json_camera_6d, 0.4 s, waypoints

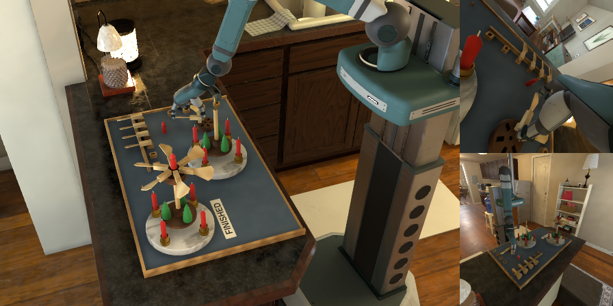R -137 -124 1747, 4 64 77, -100 2 4, 55, tips 15 -1 125, 15 94 126, 7 45 63. Base. Camera 2008, -1 -76 -65
{"arm": {"position": [-0.137, -0.124, 1.747], "rotation": [-0.010, 0.769, -0.639, -0.999, 0.018, 0.038], "gripper": 0.055, "thumb": [0.015, -0.001, 0.125], "index": [0.015, 0.094, 0.126], "middle": [0.007, 0.045, 0.063]}, "base": [0.000, 0.000, 0.000]}

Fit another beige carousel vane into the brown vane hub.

{"arm": {"position": [-0.137, -0.122, 1.748], "rotation": [-0.012, 0.767, -0.642, -0.999, 0.012, 0.033], "gripper": 0.040, "thumb": [0.016, 0.015, 0.126], "index": [0.016, 0.078, 0.127], "middle": [0.007, 0.045, 0.063]}, "base": [0.000, 0.000, 0.000]}
